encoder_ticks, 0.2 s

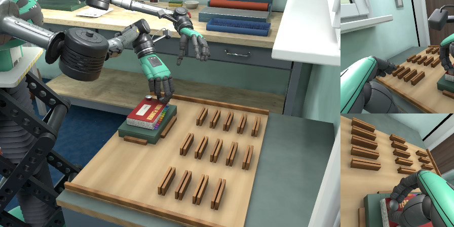R joints 70 16 -89 90 39 -111 129, 471 -50 84, 2 -3 -100, 53 -85 4, 18, tips 14 30 125, 24 62 125, 6 63 125, -10 42 58, -22 41 53. L joints 62 39 -67 57 141 -60 -63, 573 129 137, -14 -61 -78, -55 71 -45, 96, tips 15 12 123, 21 -106 124, 4 -106 125, -13 -107 122, -28 -104 102. Torso joints 324. Base. Camera 446 -974 580, 5 86 -52, 100 -6 0
2850,2225,1030,3075,2492,781,3521,18,14,30,125,24,62,125,6,63,125,-10,42,58,-22,41,53,2750,2489,1287,2693,3653,1368,1326,96,15,12,123,21,-106,124,4,-106,125,-13,-107,122,-28,-104,102,324,0,0,2048

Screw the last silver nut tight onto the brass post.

2854,2241,1022,3100,2484,798,3496,22,14,28,125,24,65,125,6,66,125,-10,42,58,-22,40,53,2750,2489,1287,2694,3652,1369,1326,96,15,12,123,21,-106,124,4,-106,125,-13,-107,122,-28,-104,102,324,0,0,2048
